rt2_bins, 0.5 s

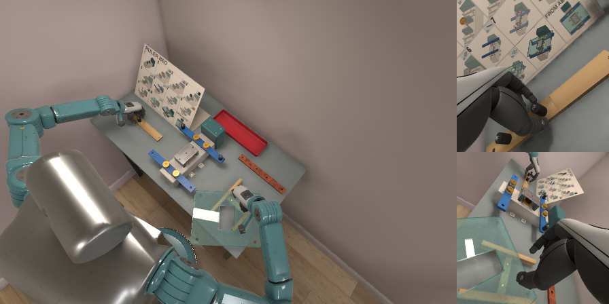R 384 -268 172, 0 0 -100, 54 84 0, 25, tips 15 19 124, 15 75 126, 6 43 74. L 549 372 30, 0 0 -100, -98 20 0, 18, tips 15 -23 124, 15 -70 125, 6 -44 74. Base. Camera 109 -297 1120, 42 16 -90, 48 -87 7

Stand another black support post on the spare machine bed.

0 128 128 128 128 128 128 187 128 128 128 128 128 128 128 128 128 128 128 128 128 128 128 232 127 123 128 128 135 128 128 128 128 128 128 128
